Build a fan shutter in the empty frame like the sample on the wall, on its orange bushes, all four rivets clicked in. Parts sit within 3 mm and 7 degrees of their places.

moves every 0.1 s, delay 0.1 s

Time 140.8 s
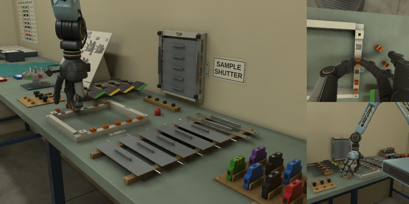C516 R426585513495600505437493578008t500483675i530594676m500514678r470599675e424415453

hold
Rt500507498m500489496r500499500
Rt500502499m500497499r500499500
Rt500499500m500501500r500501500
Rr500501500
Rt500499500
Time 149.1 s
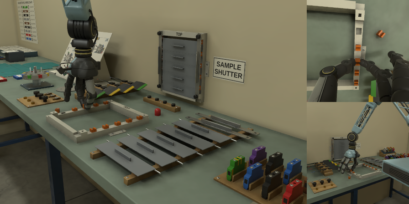C516 R434584520496600504437494578008t500482675i530594677m500514678r470595676e429419454

hold
R500500499
hold
hold
Rt500508497m500487495
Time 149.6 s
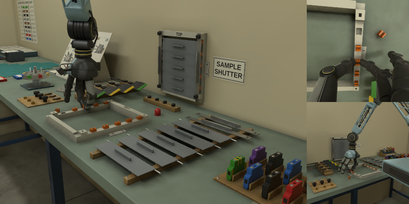C516 R434585520496600504437494578008t500482675i530594677m500514678r470595676e429419454

Rt500503499m500496498
Rt500499500m500501500
hold
Rt500499500
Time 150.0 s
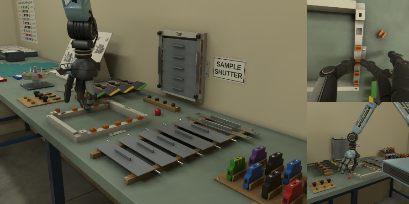C516 R434585520496600504437494578011t500482676i530594677m500516678r470595676e429419454

Rt500499500m500500499
Rt500498500m500501500
Rt500498500m500502500
hold
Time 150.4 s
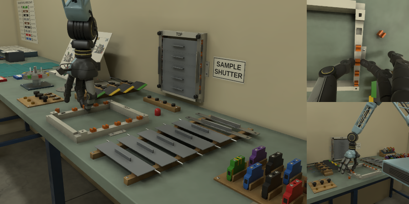C516 R434585520496600504437494578013t500480676i530594677m500516678r470595676e429419454

Ri500511494m500502500r500511494
Ri500517491r500519489
Ri500517490r500520488
Ri500516489r500518488
